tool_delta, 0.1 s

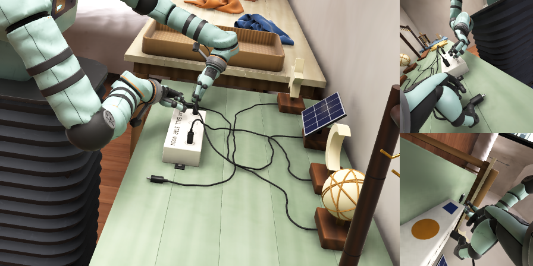R 30 537 1300, 92 38 12, -12 -3 99, 15, tips 14 20 90, 14 60 91, 5 36 62. L 49 580 1455, -36 93 2, 6 0 100, 17, tips 13 -19 91, 14 -60 91, 5 -37 62. Camera 605, 5 43 90, 99 -12 0

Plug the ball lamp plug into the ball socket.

R500500500500500500501t499500500i500500500m500500500 L501498523499510500501m500500500
